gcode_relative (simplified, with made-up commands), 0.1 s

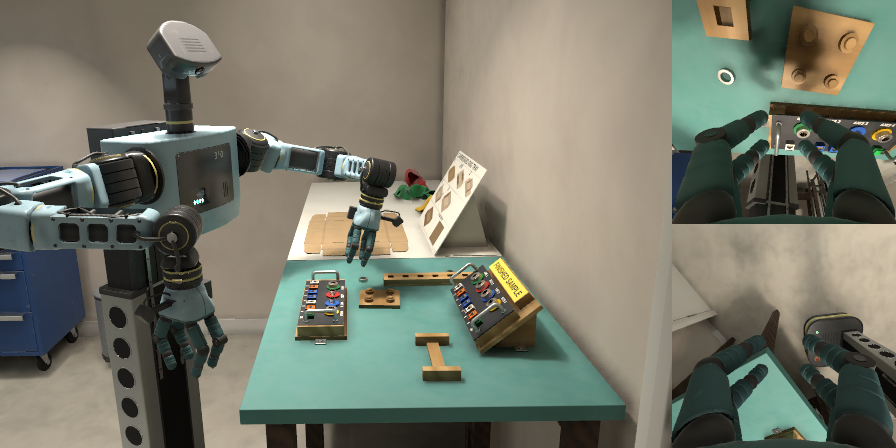R 364 -390 111, 0 0 -100, -99 11 0, 38, tips 18 -27 131, 19 27 131, -19 26 131, -19 -26 131. L 388 223 103, -24 -14 -96, 49 -87 0, 32, tips 18 24 131, 19 -24 131, -19 -24 131, -19 25 131. Base. Camera 951 -1045 561, -42 87 -26, 90 43 -3

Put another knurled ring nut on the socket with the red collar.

T1 G91 G1 X0.0 Y0.0 Z0.0 A0.0 B0.0 C0.0 S37.8
T2 G91 G1 X16.2 Y23.7 Z-0.3 A0.3 B-1.0 C-5.8 S32.3
